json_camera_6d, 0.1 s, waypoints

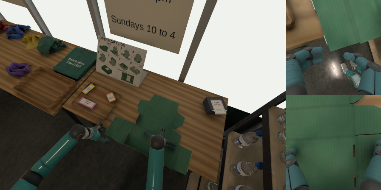R 105 291 894, 15 25 96, 90 37 -24, 126, tips 0 -97 131, 12 102 130, -12 103 128. L -252 267 908, 34 34 88, 68 56 -48, 46, tips 0 33 130, 12 -31 130, -12 -31 130. Base. Camera 904, 2 -56 -83
{"right": {"position": [0.105, 0.291, 0.894], "rotation": [0.411, -0.895, 0.176, 0.900, 0.367, -0.235], "gripper": 0.126, "thumb": [0.000, -0.097, 0.131], "index": [0.012, 0.102, 0.130], "middle": [-0.012, 0.103, 0.128]}, "left": {"position": [-0.252, 0.267, 0.908], "rotation": [0.653, -0.756, 0.044, 0.678, 0.558, -0.478], "gripper": 0.046, "thumb": [0.000, 0.033, 0.130], "index": [0.012, -0.031, 0.130], "middle": [-0.012, -0.031, 0.130]}, "base": [0.000, 0.000, 0.000]}

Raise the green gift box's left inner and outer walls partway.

{"right": {"position": [0.105, 0.305, 0.907], "rotation": [0.384, -0.901, 0.201, 0.902, 0.319, -0.290], "gripper": 0.126, "thumb": [0.000, -0.081, 0.141], "index": [0.012, 0.101, 0.130], "middle": [-0.012, 0.104, 0.128]}, "left": {"position": [-0.250, 0.271, 0.917], "rotation": [0.652, -0.758, 0.037, 0.676, 0.557, -0.483], "gripper": 0.047, "thumb": [0.000, 0.032, 0.129], "index": [0.012, -0.031, 0.130], "middle": [-0.012, -0.031, 0.130]}, "base": [0.000, 0.000, 0.000]}
